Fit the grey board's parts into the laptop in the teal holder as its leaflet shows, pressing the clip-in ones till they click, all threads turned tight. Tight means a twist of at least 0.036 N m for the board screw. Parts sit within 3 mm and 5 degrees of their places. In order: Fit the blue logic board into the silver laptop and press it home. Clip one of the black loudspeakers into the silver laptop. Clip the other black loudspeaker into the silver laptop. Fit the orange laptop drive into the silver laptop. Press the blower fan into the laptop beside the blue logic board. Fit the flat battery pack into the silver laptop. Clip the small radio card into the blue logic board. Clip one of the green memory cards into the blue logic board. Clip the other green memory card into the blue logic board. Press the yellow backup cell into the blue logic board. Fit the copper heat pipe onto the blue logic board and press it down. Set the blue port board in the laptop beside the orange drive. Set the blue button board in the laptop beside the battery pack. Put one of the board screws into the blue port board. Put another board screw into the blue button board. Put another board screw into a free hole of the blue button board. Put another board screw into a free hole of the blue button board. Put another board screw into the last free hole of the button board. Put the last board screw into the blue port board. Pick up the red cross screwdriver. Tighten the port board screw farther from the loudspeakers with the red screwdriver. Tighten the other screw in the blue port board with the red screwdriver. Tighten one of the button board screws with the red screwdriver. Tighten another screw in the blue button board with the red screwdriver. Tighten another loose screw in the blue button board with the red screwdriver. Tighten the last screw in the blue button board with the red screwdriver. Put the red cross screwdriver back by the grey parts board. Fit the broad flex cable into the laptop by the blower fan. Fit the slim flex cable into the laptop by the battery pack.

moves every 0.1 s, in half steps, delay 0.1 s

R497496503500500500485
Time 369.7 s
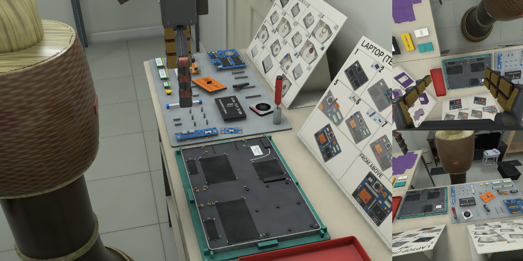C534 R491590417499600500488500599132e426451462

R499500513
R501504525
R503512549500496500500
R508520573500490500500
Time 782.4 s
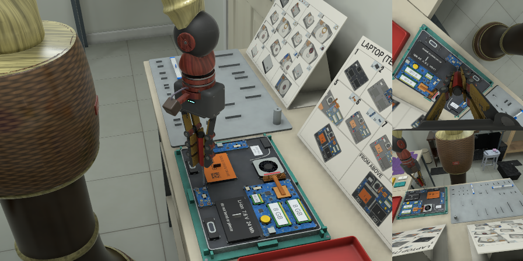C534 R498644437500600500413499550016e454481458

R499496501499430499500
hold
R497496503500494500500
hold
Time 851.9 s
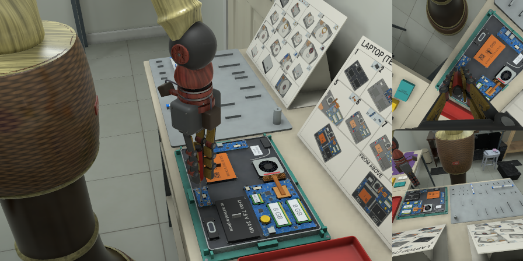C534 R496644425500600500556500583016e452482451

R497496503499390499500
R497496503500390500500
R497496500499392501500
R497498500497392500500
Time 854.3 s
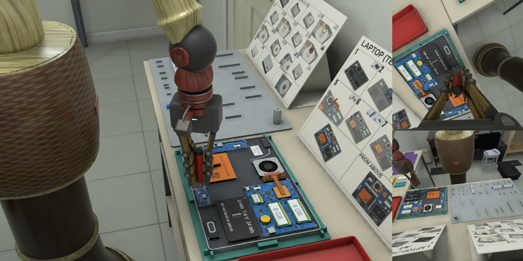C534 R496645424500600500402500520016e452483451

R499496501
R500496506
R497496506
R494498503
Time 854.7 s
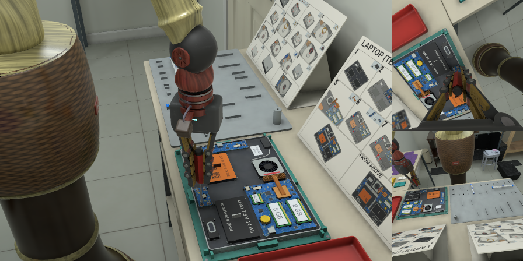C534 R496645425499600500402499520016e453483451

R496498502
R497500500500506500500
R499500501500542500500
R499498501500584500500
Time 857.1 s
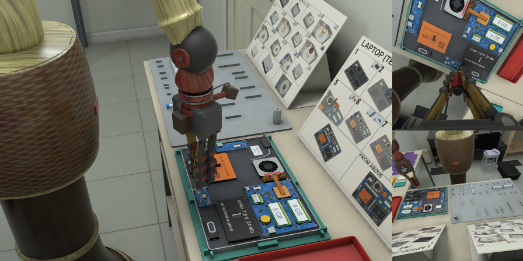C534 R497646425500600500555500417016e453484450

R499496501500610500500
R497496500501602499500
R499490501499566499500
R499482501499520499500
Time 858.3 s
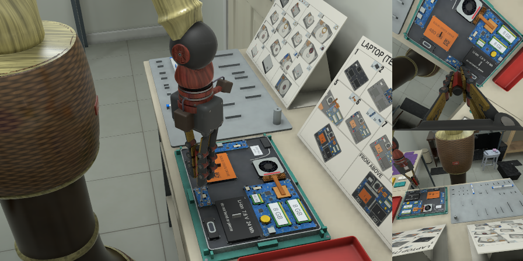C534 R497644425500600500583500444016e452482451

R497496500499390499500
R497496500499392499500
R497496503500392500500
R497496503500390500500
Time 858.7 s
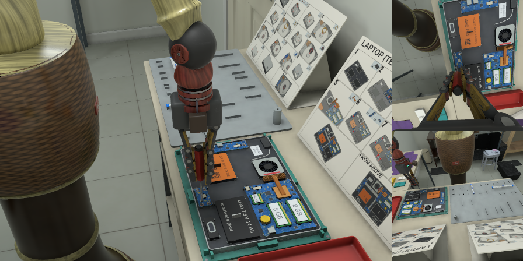C534 R496644425500600500598500519016e452482451

R499496501500390500500
R497496500499390499500
R496496502499390499500
R496496502497390500500
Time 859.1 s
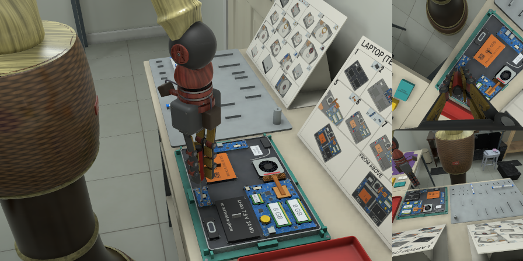C534 R496644425500600500556500583016e452482451

R497496503499390501500
R499496501499392501500
R497496500500392500500
R497496500500390500500
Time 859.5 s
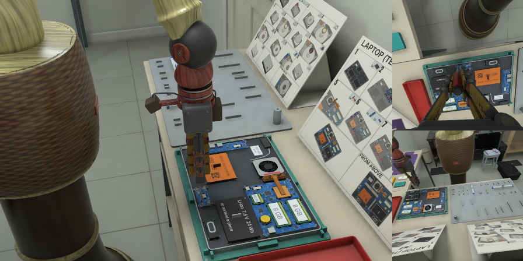C534 R496644425500600500481500598016e452482451

R497496500500390500500
R499496501499390499500
R499496501499390499500
R499496501500398500500
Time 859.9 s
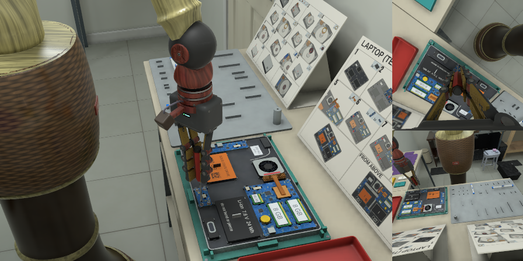C534 R496644424500600500417500556016e452482451

R499496501500434500500
hold
hold
R496496502500500500500
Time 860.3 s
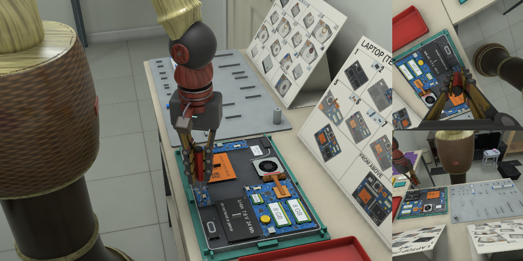C534 R496644424500600500402500520016e452482451

hold
hold
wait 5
R500502503
R500508503
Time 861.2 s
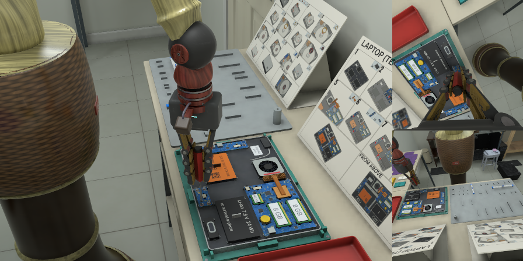C534 R496644424500600500402500520016e452482451

R497508503
hold
R497498500
hold
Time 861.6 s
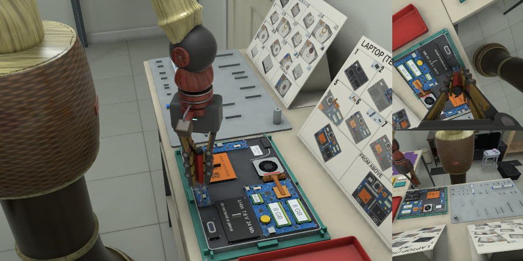C534 R496645425500600500402500520016e453483451

R499500501
R499500504
R497500506
R494500503
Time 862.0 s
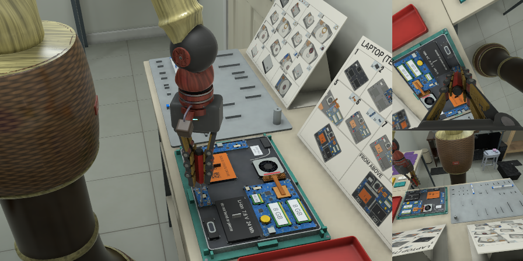C534 R497645425500600500402500520016e453483451

hold
R496502502500506500500
R497502503500542500500
R497502503500584500500
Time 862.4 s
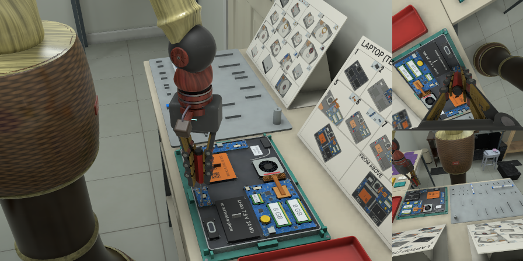C534 R496645425500600500403500524016e452483450

R497502503500606500500
R497502503500610500500
R497502503501610499500
R497502503501610499500
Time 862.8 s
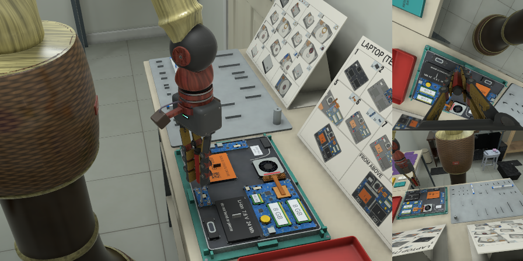C534 R496645425500600499444501583016e453483451

R497502503501612499500
R497502503501612499500
R497502503501610499500
R499502504501610499500
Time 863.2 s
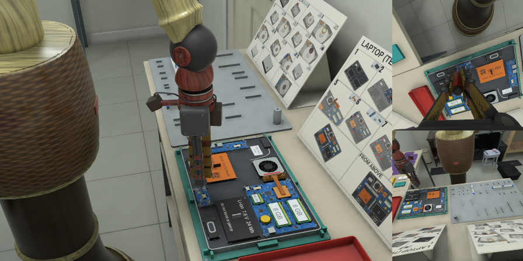C534 R496645425500600499519501598016e453483451

R499502504501612499500
R499502504501612499500
R499502504503610497500
R499502504503610497500
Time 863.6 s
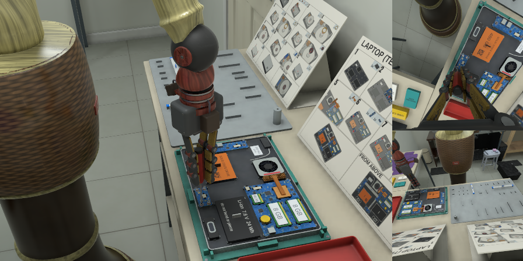C534 R497645425499600499583501556016e453484451

R499502504500610497500
R499502504501612499500
R500502503501612499500
R499502501503612497500
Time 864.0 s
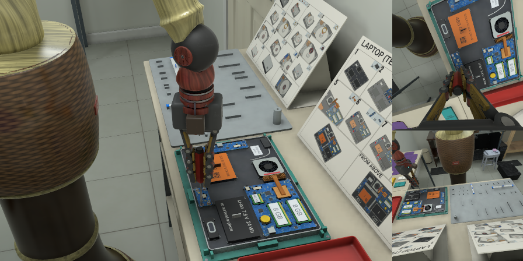C534 R497645425499600499598501481016e453484451

R499498501500610497500
R497498503500610497500
R499498501499610499500
R499498501501610499500
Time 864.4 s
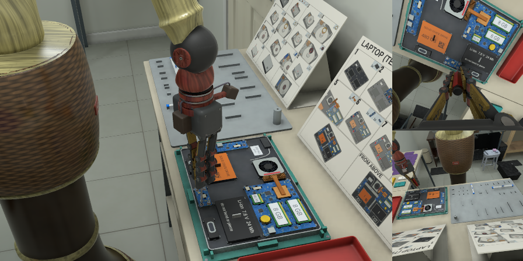C534 R497646425500600500556500417016e453484451

R499498501501610499500
R499496501501602499500
R499490501501566499500
R499484501500520500500
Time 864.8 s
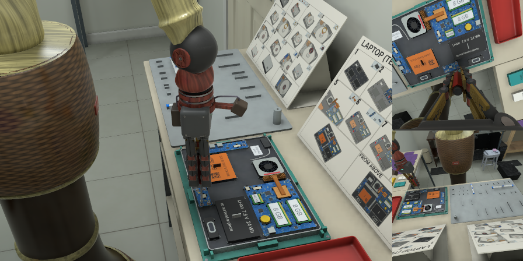C534 R497646424500600500485500401016e453484451

R499484504500462500500
R497492503500416500500
R497496503500394500500
R499496501500392500500
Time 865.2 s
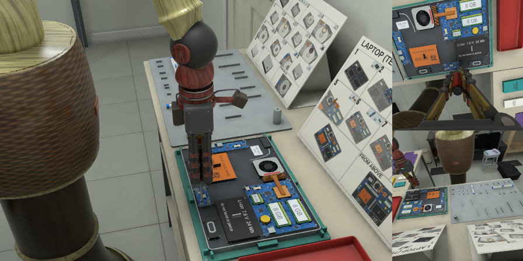C534 R497644425500600500520500402016e452482451

R499496501500392500500
R497496503500390500500
R496496502500390500500
R496496502499390499500
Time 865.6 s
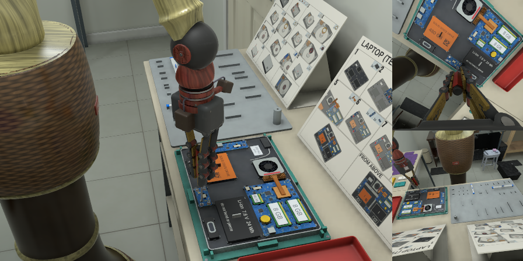C534 R497644425500600500583500444016e452482451

R497496503499392499500
R497496503500392500500
R497496503500390500500
R497498500500390500500
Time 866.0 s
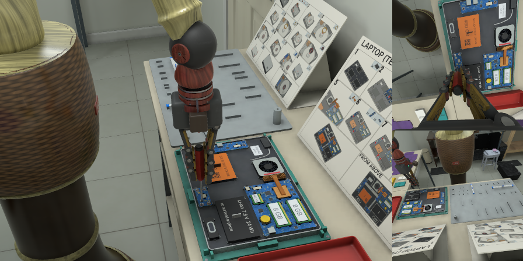C534 R497644425500600500598500519016e452482451

R497496500500390500500
R497496500500390500500
R496496502499390499500
R496496502499390499500
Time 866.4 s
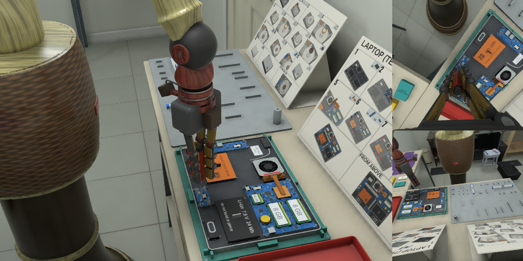C534 R497644425500600501556500583016e452482451

R497496503497390500500
R499496501499392501500
R499498501500392500500
R497496500500390500500
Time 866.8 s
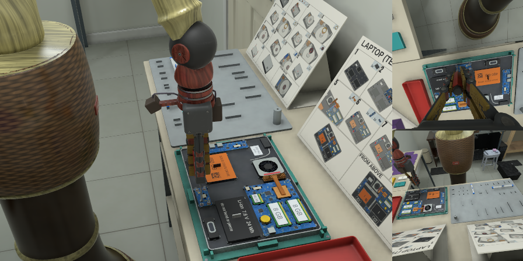C534 R496644425499600500481500598016e452482451

R497496500499390499500
R499496501499390499500
R499496501500390500500
R499496501500398500500
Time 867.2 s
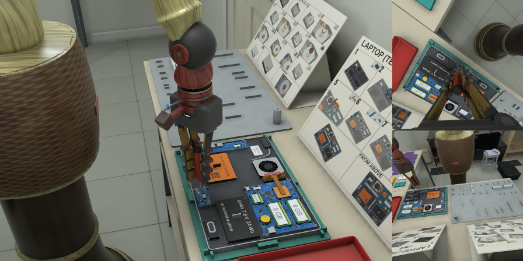C534 R496644425500600500417500556016e452482451

R499496501500434500500
hold
R496496502499496499500
hold
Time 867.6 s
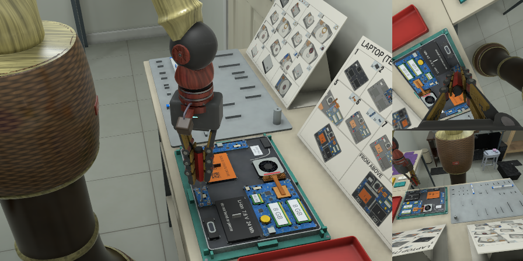C534 R497644425500600500402500520016e452482451

hold
R499496501
hold
hold
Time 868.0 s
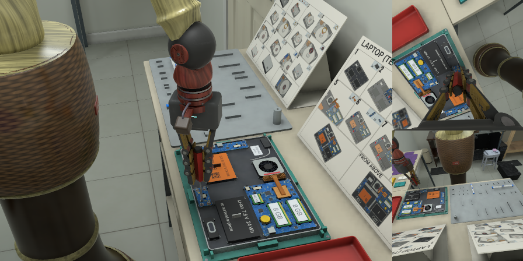C534 R496644425500600500402500520016e452482451

hold
hold
R496502502
R496506502
R496506502
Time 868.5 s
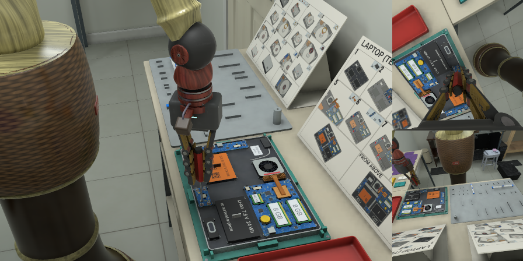C534 R496644425500600500402500520016e452482451

R499502501
R497500500
R499500499
R499500501
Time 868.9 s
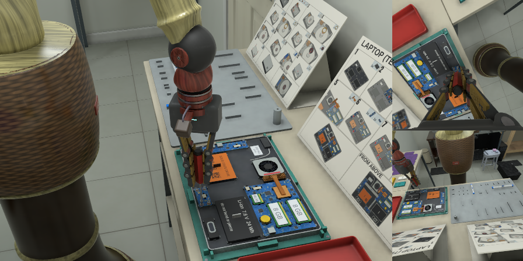C534 R496645424500600500402500520016e452483451

R500498506
R497496506
R494496503
R496498502
